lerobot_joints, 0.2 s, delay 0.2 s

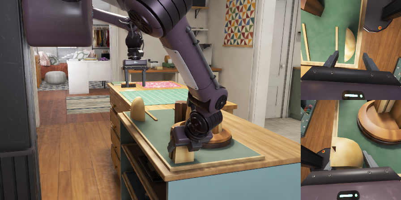R joints 53 59 -99 91 -26 25 -153, 397 -141 50, 1 74 -67, 100 0 1, 68. L joints 98 83 -115 113 -71 0 -151, 375 384 179, 0 -12 -99, -100 0 0, 71. Torso joints 904. Base. Camera 51 -925 382, 29 94 -20, 96 -29 1
{"right_j1.pos": 52.7, "right_j2.pos": 59.3, "right_j3.pos": -99.1, "right_j4.pos": 90.6, "right_j5.pos": -26.0, "right_j6.pos": 25.4, "right_j7.pos": -152.7, "right_grip.pos": 62, "left_j1.pos": 98.5, "left_j2.pos": 83.2, "left_j3.pos": -114.9, "left_j4.pos": 113.3, "left_j5.pos": -71.2, "left_j6.pos": -0.5, "left_j7.pos": -151.4, "left_grip.pos": 65, "t1.pos": 903.8, "forward.pos": 0.0, "left.pos": 0.0, "turn_left.pos": 0.0}

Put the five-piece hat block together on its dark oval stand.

{"right_j1.pos": 53.8, "right_j2.pos": 62.7, "right_j3.pos": -97.2, "right_j4.pos": 96.1, "right_j5.pos": -26.6, "right_j6.pos": 22.7, "right_j7.pos": -149.1, "right_grip.pos": 53, "left_j1.pos": 98.5, "left_j2.pos": 83.3, "left_j3.pos": -114.9, "left_j4.pos": 113.4, "left_j5.pos": -71.2, "left_j6.pos": -0.5, "left_j7.pos": -151.4, "left_grip.pos": 65, "t1.pos": 903.8, "forward.pos": 0.0, "left.pos": 0.0, "turn_left.pos": 0.0}
